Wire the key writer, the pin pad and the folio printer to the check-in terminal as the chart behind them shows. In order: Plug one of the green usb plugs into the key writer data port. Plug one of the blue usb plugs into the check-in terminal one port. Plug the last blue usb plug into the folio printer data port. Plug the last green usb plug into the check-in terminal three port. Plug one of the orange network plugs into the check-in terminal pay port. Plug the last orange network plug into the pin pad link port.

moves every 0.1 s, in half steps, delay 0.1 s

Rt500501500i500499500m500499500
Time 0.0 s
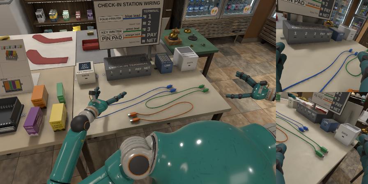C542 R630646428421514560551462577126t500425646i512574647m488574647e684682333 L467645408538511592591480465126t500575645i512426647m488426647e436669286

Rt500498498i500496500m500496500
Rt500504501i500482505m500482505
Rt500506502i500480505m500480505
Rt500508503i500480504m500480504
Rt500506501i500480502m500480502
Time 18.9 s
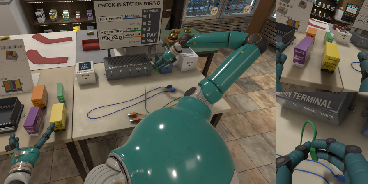C542 R532648474449582526572524564004t500474650i512493636m488497639e619583415 L400645349476511597595480525126t500575645i512426647m488426647e447669231

R500500500
hold
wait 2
R494492496486506502500
R487484492470510504500
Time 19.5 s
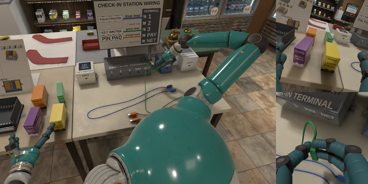C542 R531647473449582524573528562004t500474650i512493636m488497639e619583416 L400645348476510597595480525126t500575645i512426647m488426647e447669231

R484482489463512504500
R484484489465512501500
R484484489465514501500
R482484489465514503500
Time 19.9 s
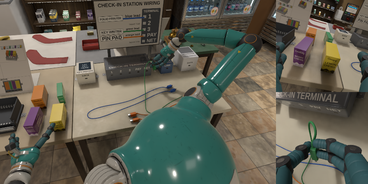C542 R528644470448585506578544545004t500474650i512493636m488497639e617587423 L400645349476511597595480525126t500575645i512426647m488426647e447669231

R480486490465514503500
R480488490465514503500
R480488490465514503500
R480488490465514503500
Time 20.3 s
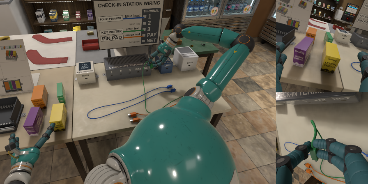C542 R524641468446584491580554527004t500474650i512493636m488497639e615590428 L400645349476511597595480525126t500575645i512426647m488426647e447669231

R478490490465514503500
R478492490467516502500
R478494490467516502500
R476492491465516501500
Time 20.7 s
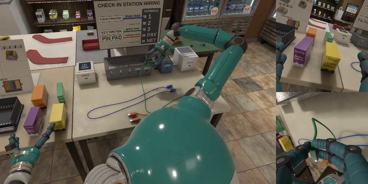C542 R518639465442577475580560500004t500474650i512493636m488497639e612597436 L400645349476511597595480525126t500575645i512426647m488426647e447669231

R474492490465516501500
R475496489466516500500
R475496489467516502500
R474496490467516502500
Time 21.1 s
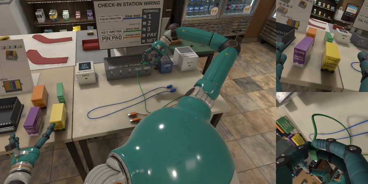C542 R513638463438570465578558478004t500474650i512493636m488497639e611602440 L400645349476511597595480525126t500575645i512426647m488426647e447669231

R472496490466516500500
R472498490466516500500
R471500488466518500500
R471500488466518500500
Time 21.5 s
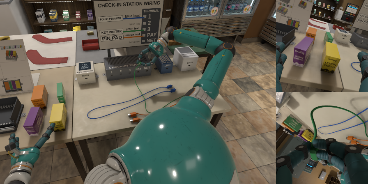C542 R506637460431558456572549452004t500474650i512493636m488497639e608609445 L400645349476511597595480525126t500575645i512426647m488426647e447669231

R469500489466518500500
R470502491466518500500
R470504491466518500500
R467504490468518500500
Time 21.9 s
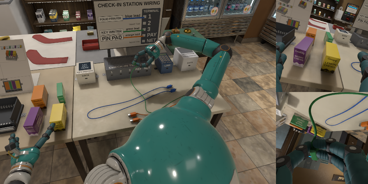C542 R499637458425545452564535432004t500474650i512493636m488497639e607613447 L400645349476511597595480525126t500575645i512426647m488426647e447669231

R467504490468518498500
R467504490466518499500
R465506490466518499500
R465508488468518498500
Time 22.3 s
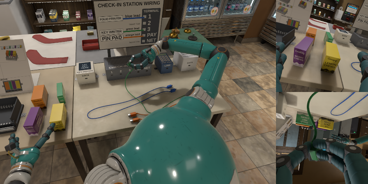C542 R492638456419534453554515417004t500474650i512493636m488497639e605617449 L400645349476511597595480525126t500575645i512426647m488426647e447669231

R465506488468518498500
R465506490468518498500
R463508491468520498500
R461510490468520498500
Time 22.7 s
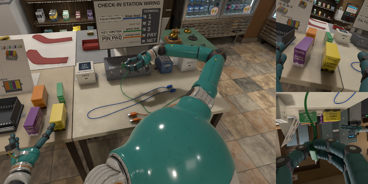C542 R484639454413524457542493410004t500474650i512493636m488497639e604621451 L400645349476511597595480525126t500575645i512426647m488426647e447669231

R461510490468518498500
R461510490467518496500
R461512490467520496500
R460512488469520495500
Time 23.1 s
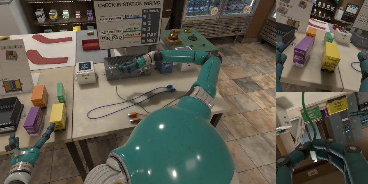C542 R476641452408517464531472409004t500474650i512493636m488497639e601625452 L400645349476511597594480526126t500575645i512426647m488426647e447669231

R461512490469518495500
R459512490467518496500
R456514489467518496500
R457514491468520493500
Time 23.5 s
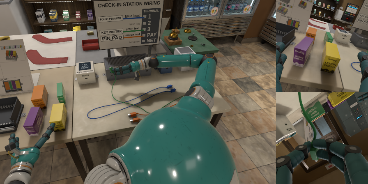C542 R466645450404511475516447416004t500474650i512493636m488497639e595631456 L400645349476511597595480526126t500575645i512426647m488426647e447669231

R457514491468520493500
R456516489468518493500
R456518489468518493500
R455516490468518493500
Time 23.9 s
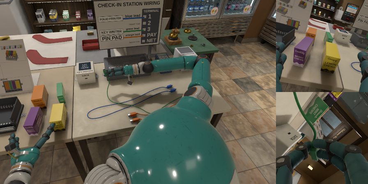C542 R456648448402511486502428430004t500474650i512493636m488497639e587634458 L400645349476511597594480526126t500575645i512426647m488426647e447669231

R453518490468518493500
R453518490468518492500
R453518492468520492500
R453520492468520492500
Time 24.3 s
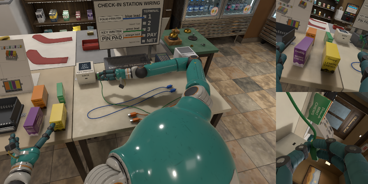C542 R447651447401513495492415448004t500474650i512493636m488497639e579636460 L400645349476511597594480526126t500575645i512426647m488426647e447669231

R451520491468518492500
R451520491468518492500
R449522491468518492500
R449522493470518491500e438518497
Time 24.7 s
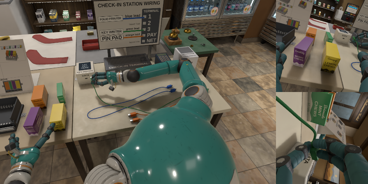C542 R435657445402519506480405475004t500474650i512493636m488497639e564643461 L400645349476511597594480526126t500575645i512426647m488426647e447669231

R449522493470518491500e437514495
R451520493470516493500
R469514495482510495500
R491504499493504498500
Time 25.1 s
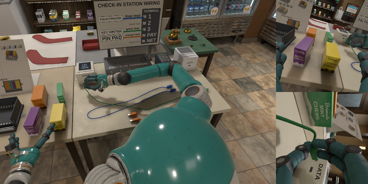C542 R425661444404526512474404496004t500474650i512493636m488497639e552646460 L400646349476511597594479526126t500575645i512426647m488426647e447669231

R502500499
hold
hold
R501514529501498497500
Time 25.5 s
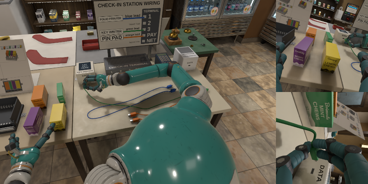C542 R425661444404526512473404497004t500474650i512493636m488497639e552646460 L400645349476511597595480525126t500575645i512426647m488426647e447669231

R503524554501494497500
R504518543
R501506516
hold
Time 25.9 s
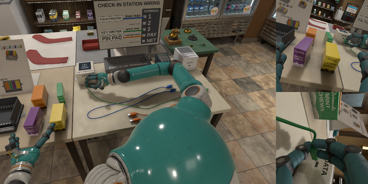C542 R426665452404527510472404496004t500474650i512493636m488497639e555644461 L400645349476511597595480525126t500575645i512426647m488426647e447669231

hold
hold
R495502512499512503500
R492504526499522504500
R492506526499518504500
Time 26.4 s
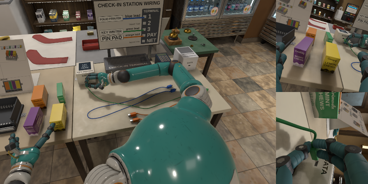C542 R425665454405526515473404498004t500474650i512493636m488497639e554648460 L400645349476510597595480525126t500575645i512426647m488426647e447669231

R492502520
R491502511
R494502506
R495502504500496500500
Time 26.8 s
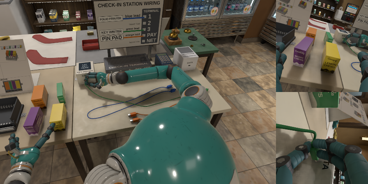C542 R424665458405525520475403499004t500474650i512493636m488497639e552650459 L400645349476511597595480525126t500575645i512426647m488426647e447669231

R497500505500492500500
R503500510500486500500
R508498512500484500500i500502500m500501500
R508498510500490500500i500504500m500502500
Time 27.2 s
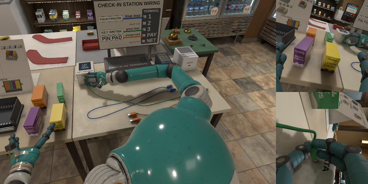C542 R424665459404525513475403498004t500474650i512493636m488497639e554646460 L400645348476510597595480525126t500575645i512426647m488426647e447669231

R502498508m500502500
R500498506502500499500i500501500m500499499
Ri500496500m500496499
Ri500491499m500492498
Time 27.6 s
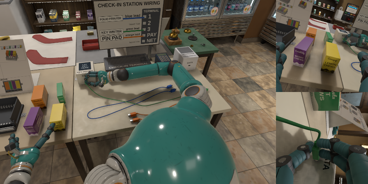C542 R424665459404525510475403497005t500478649i512500637m488501640e554644460 L400645348476510597595479525126t500575645i512426647m488426647e447669231

hold
R503498510497496499500
R504500513492488496500i500495496m500496497
R503500516496494499500i500494495m500495496
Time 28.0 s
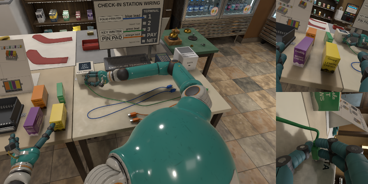C542 R424665459404526506474403498005t500476650i512496638m488499640e554640461 L400645348476510597595480525126t500575645i512426647m488426647e447669231

R498502513505508503500i500493493m500494494
R497504509513518502500i500491493m500493494
R497502509516520503500i500491493m500491494
R499500511511506503500i500490494m500490494
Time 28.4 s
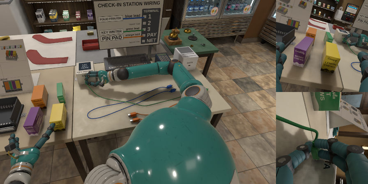C542 R424666459404525512475403496004t500476650i512496635m488499638e554648460 L400645348476510597595479525126t500575645i512426647m488426647e447669231

R503500516507484502500
R504498518500484500500
R501496516493504498500
R497494516489516497500
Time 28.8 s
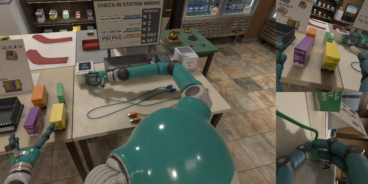C542 R424666460403524506476403493004t500476650i512495635m488499638e555644461 L400645348476510597595480525126t500575645i512426647m488426647e447669231

R495494516488520495500
R497498518495508497500
R502502518506488500500
R504504520509486503500
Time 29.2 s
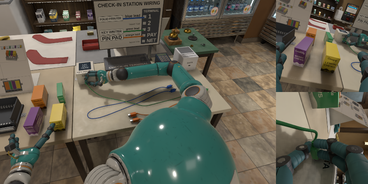C542 R424665460404526510474404501004t500475650i512495635m488498638e554643461 L400645348476510597595479525126t500575645i512426647m488426647e447669231

R500502519507502502500i500500501m500499502
R497500518504510501500i500500502m500499503
Ri500499502m500497502
hold
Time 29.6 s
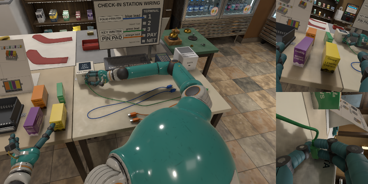C542 R424666461404525508475403497005t500476650i512496636m488499640e554644460 L400645348476510597595480525126t500575645i512426647m488426647e447669231

Ri500496500m500494498
Ri500494499m500492496
R501500516499500498500
R504500518495494497500
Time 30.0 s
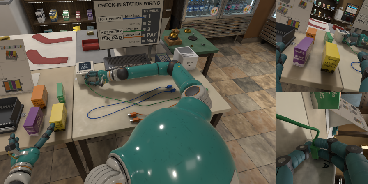C542 R424666460403525508475403497005t500476650i512495638m488499641e554644461 L400645348476510597595480525126t500575645i512426647m488426647e447669231

R504500520495492497500
R503500516502502499500
R500502513511514501500
R499502509516520503500
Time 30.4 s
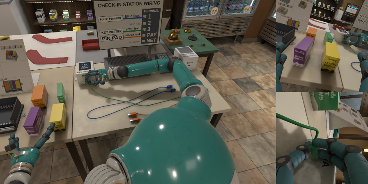C542 R424665461403525506474403498005t500475650i512495638m488498641e554643461 L400645348476510597595480525126t500575645i512426647m488426647e447669231

R499500511514516504500
R504502511507494502500
R507500515502482499500
R505496515496494499500
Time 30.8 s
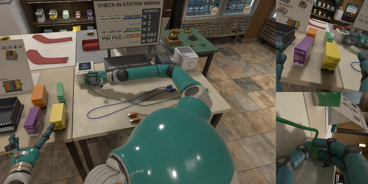C542 R424666461403524511476403493004t500475650i512495638m488498641e554647460 L400645348476510597594479525126t500575645i512426647m488426647e447669231

R501496515491512497500i500500497m500499496
R497496511488520495500m500501497
R499496511492516496500i500501497m500501497
R502498512502496499500i500498497m500497496
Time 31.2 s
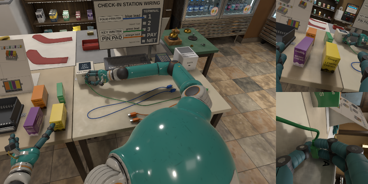C542 R424666462404526512474404501005t500477649i512497636m488501640e554646460 L400645348476510597595479525126t500575645i512426647m488426647e447669231

R504498511509484503500i500495498m500493496
R504496511508494504500i500491499m500490496
R501496510504506501500
hold
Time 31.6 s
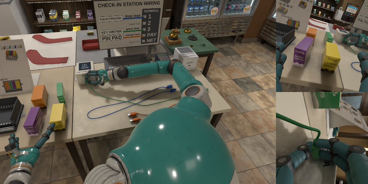C542 R424666462403525507475403497004t500477649i512496636m488499639e554644460 L400645348476510597595479525126t500575645i512426647m488426647e447669231

R502498512i500498500m500498500
Ri500498499m500498500
Rm500497500
R501498510i500496498m500495498
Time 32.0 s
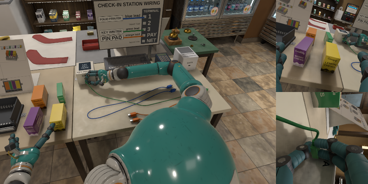C542 R424666462404525508474403497005t500476650i512496636m488499640e554645460 L400645348476510597595479525126t500575645i512426647m488426647e447669231

R503498501i500494498m500493497
R503498495i500493497m500492495
hold
R501498496
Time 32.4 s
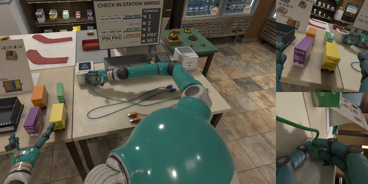C542 R424666461404525510474403496004t500476650i512496637m488499640e554645460 L400646349476511597595479525126t500575645i512426647m488426647e446669231

hold
hold
Rt500489499i500502502m500503502
Rt500483499i500504503m500504503
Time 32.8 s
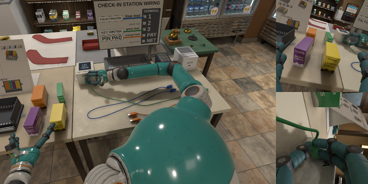C542 R424666461404525510474403496005t500476650i512495636m488499640e554645460 L400645349476511597595479525126t500575645i512426647m488426647e446669231

Rt500483499i500505505m500506505
Rt500483498i500503503m500503502
Rt500489497i500500501m500499499
Rt500497497i500498498
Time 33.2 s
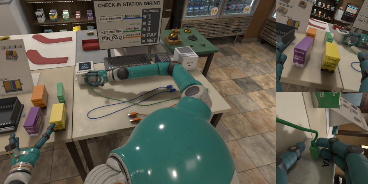C542 R424665461404525510474403496029t500455648i512499641m488503644e554646460 L400645349476511597595480525126t500575645i512426647m488426647e447669231

Rt500503498
Ri500499499
Rt500503500
Rt500502500
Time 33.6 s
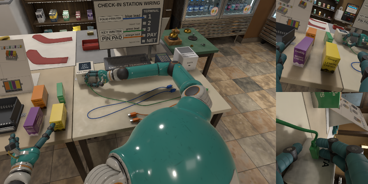C542 R424665461404525510474403496027t500456646i512498639m488501642e554646460 L400645349476511597595480525126t500575645i512426647m488426647e447669231

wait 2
R505496503
R513490502
R535478493
R555466480
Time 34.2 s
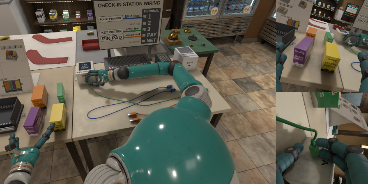C542 R425664461404525510474403496025t500457646i512498639m488501642e556645461 L400645349476511597595479525126t500575645i512426647m488426647e447669231

R547446464
R528430451
R516430440
R516442440
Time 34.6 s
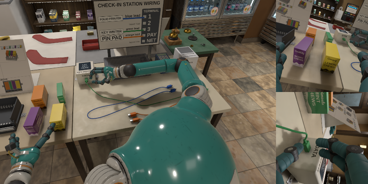C542 R435651452404525510475403496025t500457646i512498639m488501642e564638462 L400645349476510597595480525126t500575645i512426647m488426647e447669231

R510468461
hold
R500500500
hold
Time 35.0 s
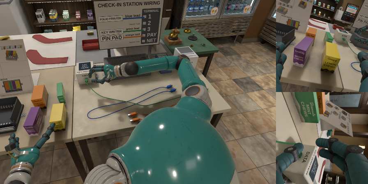C542 R436645445404525510474403496025t500457646i512498639m488501642e563636462 L400645349476510597595479525126t500575645i512426647m488426647e447669231

R500500500 B499499500
B495496500
B487489500
B479482500
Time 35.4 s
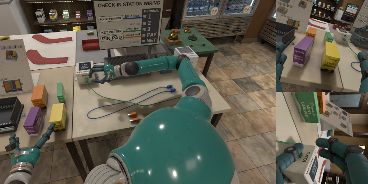C542 R438646445404525510474403496025t500457646i512498639m488501642e567636462 L401646348476511597594479525126t500575645i512426647m488426647e450669231

B471475501
B465470501
B462468501
B462468501
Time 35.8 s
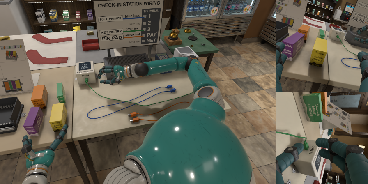C542 R455646443404525509475403496025t500457646i512498639m488501642e585636460 L419646346476510597594479526126t500575645i512426647m488426647e468669228

B465469501
B469473501
B475479500
B483486500
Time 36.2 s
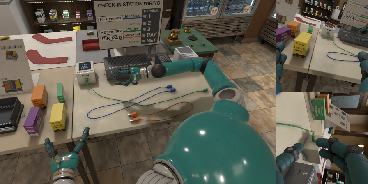C542 R474645441404525509475403496025t500457646i512498639m488501642e603636458 L439645344476510596594480526126t500575645i512426647m488426647e487669226

B493494500
hold
hold
hold
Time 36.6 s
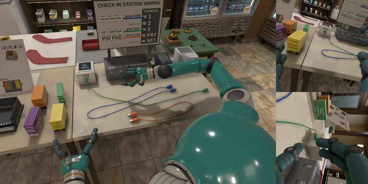C542 R478646440404525509474403496025t500457646i512498639m488501642e605636457 L442646343476511596594479526126t500575645i512426647m488426647e489669226

hold
hold
hold
R501472491
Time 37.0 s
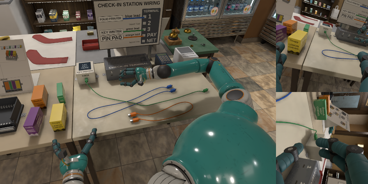C542 R478645440404525509475403496025t500457646i512498639m488501642e605636457 L442645343476510596594480526126t500575645i512426647m488426647e489669226

R505442482
R507430477
R506438479
R505460488
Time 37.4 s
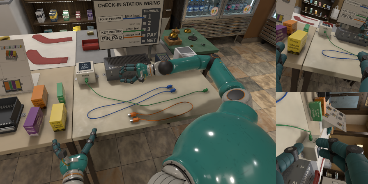C542 R479634436404525509475403496025t500457646i512498639m488501642e604629458 L442645343476510596594480526126t500575645i512426647m488426647e489669226

hold
hold
hold
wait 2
R497498499502498499500
